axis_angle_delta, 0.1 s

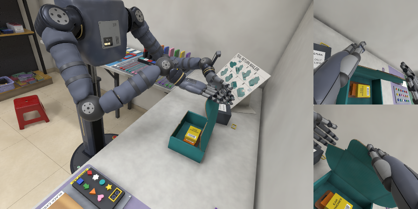R 605 14 1052, 38 15 -91, 89 22 40, 27, tips 56 107 69, 27 143 97, 4 153 102, -17 144 98, -40 123 84. L 624 160 1056, 7 -98 -19, -92 -13 36, 29, tips 55 -104 74, 27 -143 97, 5 -154 102, -17 -145 97, -40 -123 85. Base. Camera 709 -591 1414, -38 74 -56, 85 52 12

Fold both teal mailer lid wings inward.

right position: 0.1 -0.2 -3.6; rotation: -0.50 -0.85 -0.15 3.3; gripper: 3.2; thumb: -0.2 -0.6 1.2; index: 0.0 0.0 0.0; middle: 0.0 0.0 0.0; ring: 0.0 0.0 0.0; little: 0.0 -0.1 0.1
left position: 0.4 0.1 -0.2; rotation: -0.37 0.92 0.09 0.2; thumb: 0.0 0.0 0.0; index: 0.0 0.1 0.1; middle: 0.0 0.0 0.0; ring: 0.0 0.0 -0.1; little: 0.0 0.0 0.0
